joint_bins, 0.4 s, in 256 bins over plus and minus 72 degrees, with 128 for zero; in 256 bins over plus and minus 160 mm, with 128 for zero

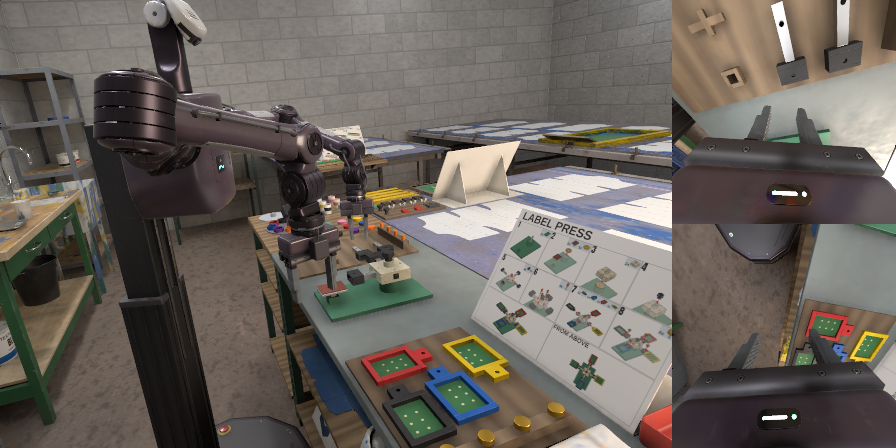R joints 127 70 -136 130 -74 2 -159, 353 -290 211, 0 0 -100, 82 57 0, 70. L joints 88 61 -111 95 -63 4 32, 464 313 108, 0 -14 -99, 100 -2 0, 36. Torso joints 814. Base. Camera 429 -1051 575, -3 96 -29, 100 0 -9

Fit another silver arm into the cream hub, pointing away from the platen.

128 128 128 128 128 128 128 162 117 138 130 117 141 131 139 84 128 128 128 128
